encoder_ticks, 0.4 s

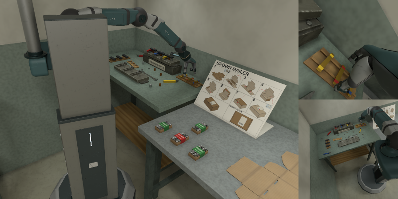R joints 83 83 46 13 -10, 156 -750 905, -10 -4 -99, 25 -97 1, 57, tips 15 -2 124, 15 96 125, 6 44 75. Torso joints 820. Base. Camera -1097 106 1536, 79 -35 -50, -38 -92 4
2997,2994,2570,2193,1932,57,15,-2,124,15,96,125,6,44,75,820,0,0,2048

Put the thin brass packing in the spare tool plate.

3003,3040,2525,2193,1932,56,15,-1,124,15,95,125,6,44,74,820,0,0,2048
